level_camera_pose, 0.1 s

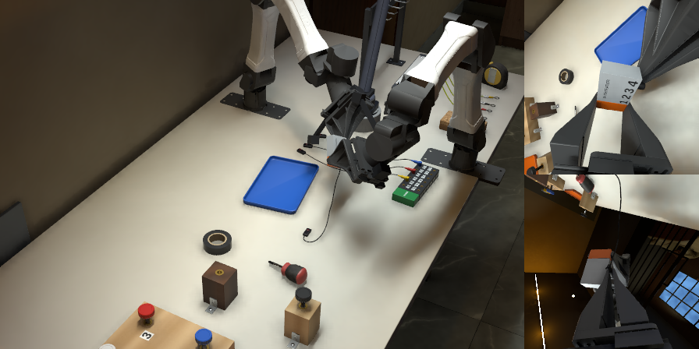R 173 870 1323, 12 15 -98, 78 60 19, 6. L 161 873 1268, -60 77 23, 78 49 39, 39. Camera 1030, 0 58 81, 100 0 0
R543717581512515402578560519006 L540718567440577523578549539039

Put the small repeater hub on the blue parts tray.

R544718581512515402578559519021 L540718567440576523577550540029
